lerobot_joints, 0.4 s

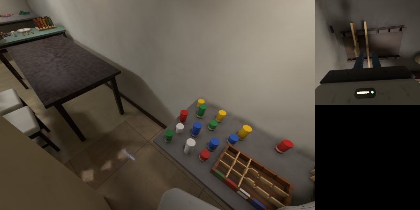R joints 49 59 64 0 57 57, 514 -526 89, 0 0 -100, -96 28 0, 22. Torso joints 539. Base. Camera -2 184 773, 64 30 -71, 42 -91 0
{"j1.pos": 49.2, "j2.pos": 59.1, "j3.pos": 63.9, "j4.pos": -0.1, "j5.pos": 56.8, "j6.pos": 56.8, "grip.pos": 20, "t1.pos": 539.2, "forward.pos": 0.0, "left.pos": 0.0, "turn_left.pos": 0.0}

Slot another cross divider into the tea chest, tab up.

{"j1.pos": 49.2, "j2.pos": 59.3, "j3.pos": 64.3, "j4.pos": -0.1, "j5.pos": 56.0, "j6.pos": 56.7, "grip.pos": 20, "t1.pos": 539.2, "forward.pos": 0.0, "left.pos": 0.0, "turn_left.pos": 0.0}
